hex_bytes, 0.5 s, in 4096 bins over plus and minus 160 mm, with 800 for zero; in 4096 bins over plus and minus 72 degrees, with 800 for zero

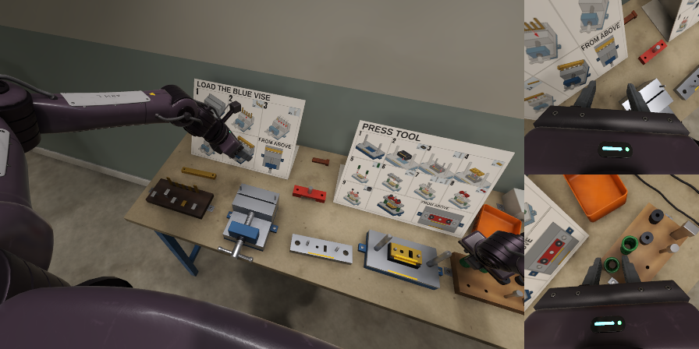R 605 692 231, 45 87 22, 44 1 -90, 37. L -62 575 534, 47 84 28, 52 0 -85, 57. Base. Camera 1618, 0 80 61, 100 0 0

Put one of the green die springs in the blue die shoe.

7F67FD80C800800800FFF8008008008008008007B8800800800
